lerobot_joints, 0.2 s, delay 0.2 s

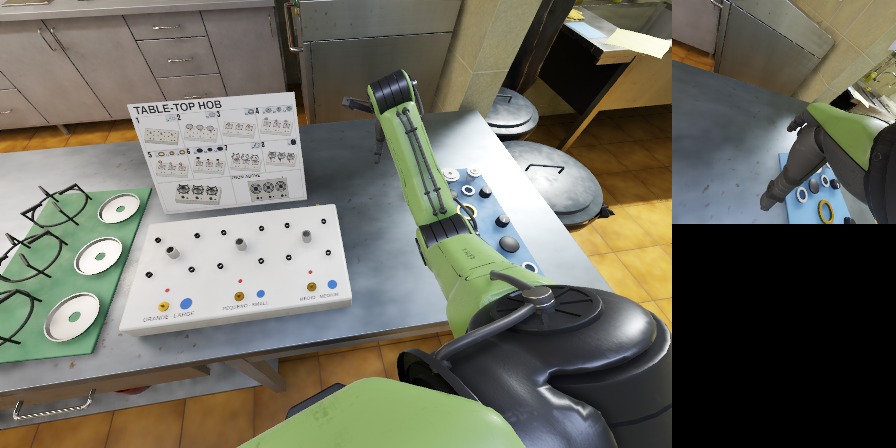R joints 35 27 91 -98 38, 596 -403 196, 0 0 -100, 67 -74 0, 71, tips 15 -12 123, 15 105 124, 6 43 77, -10 39 69. Torso joints 812. Base. Head -26 54. Camera 115 -32 677, 52 -25 -81, -44 -90 0
{"j1.pos": 35.5, "j2.pos": 26.9, "j3.pos": 90.6, "j4.pos": -98.3, "j5.pos": 37.6, "grip.pos": 74, "thumb_x.pos": 15.1, "thumb_y.pos": -12.3, "thumb_z.pos": 123.0, "index_x.pos": 15.0, "index_y.pos": 105.4, "index_z.pos": 123.7, "middle_x.pos": 5.9, "middle_y.pos": 42.9, "middle_z.pos": 76.7, "ring_x.pos": -9.9, "ring_y.pos": 39.5, "ring_z.pos": 68.7, "t1.pos": 812.3, "forward.pos": 0.0, "left.pos": 0.0, "turn_left.pos": 0.0, "pan.pos": -25.9, "tilt.pos": 54.5}

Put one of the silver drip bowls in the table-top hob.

{"j1.pos": 35.1, "j2.pos": 27.0, "j3.pos": 92.1, "j4.pos": -99.2, "j5.pos": 37.9, "grip.pos": 75, "thumb_x.pos": 14.9, "thumb_y.pos": -12.0, "thumb_z.pos": 123.1, "index_x.pos": 14.9, "index_y.pos": 105.7, "index_z.pos": 124.2, "middle_x.pos": 6.0, "middle_y.pos": 43.1, "middle_z.pos": 74.6, "ring_x.pos": -10.3, "ring_y.pos": 40.2, "ring_z.pos": 66.3, "t1.pos": 812.3, "forward.pos": -30.2, "left.pos": -0.8, "turn_left.pos": 3.4, "pan.pos": -25.8, "tilt.pos": 54.5}
